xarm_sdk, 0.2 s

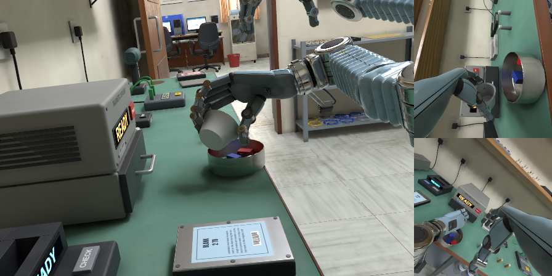R 481 -228 275, 0 0 -100, 100 0 0, 108, tips 16 23 126, 25 155 127, 7 155 127, -11 156 122, -28 156 103. L 631 -113 98, 52 54 -66, -80 57 -17, 76, tips 16 -39 128, 25 -133 128, 6 -132 127, -11 -128 122, -28 -130 106. Camera 675 565 307, -2 -95 -31, -99 6 -11
right.set_servo_cartesian([481.3, -228.2, 275.3, -179.9, -0.1, 90.0])
right.set_gripper_position(850)
right.move_thumb(16.1, 22.8, 126.3)
right.move_index(24.9, 155.3, 127.3)
right.move_middle(6.5, 155.1, 127.3)
right.move_ring(-11.4, 155.8, 122.5)
right.move_little(-28.0, 155.9, 103.0)
left.set_servo_cartesian([631.4, -112.5, 98.2, -165.4, 47.1, -114.6])
left.set_gripper_position(601)
left.move_thumb(16.0, -39.4, 127.6)
left.move_index(25.2, -132.6, 127.7)
left.move_middle(6.2, -132.0, 127.1)
left.move_ring(-11.1, -127.7, 122.1)
left.move_little(-27.5, -130.3, 106.4)

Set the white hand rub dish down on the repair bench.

right.set_servo_cartesian([481.4, -227.9, 275.2, -180.0, 0.0, 90.0])
left.set_servo_cartesian([638.3, -98.4, 97.8, -166.6, 38.5, -113.4])
left.set_gripper_position(488)
left.move_thumb(16.1, -41.5, 128.0)
left.move_index(24.9, -129.2, 128.1)
left.move_middle(6.2, -131.1, 127.0)
left.move_ring(-11.1, -127.5, 122.1)
left.move_little(-27.5, -130.2, 106.4)
